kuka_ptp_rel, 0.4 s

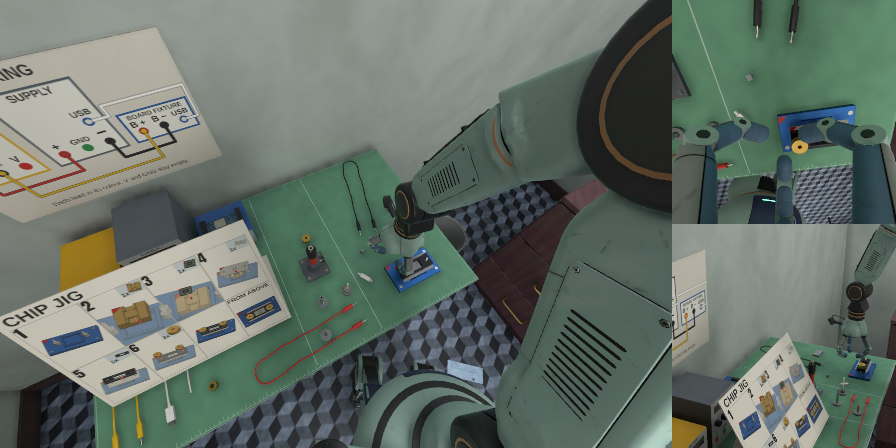R joints -18 18 133 -6 20 118, 323 111 84, 3 1 -100, -7 -100 -2, 36, tips 0 -26 133, 23 13 132, -23 14 133. Torso joints 277. Base. Camera 38 219 709, 49 7 -87, 13 -99 0

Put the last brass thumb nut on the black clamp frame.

PTP_REL {A1 -6.57, A2 5.03, A3 -9.65, A4 -3.70, A5 -1.43, A6 -13.60}
GRIP(37.1)
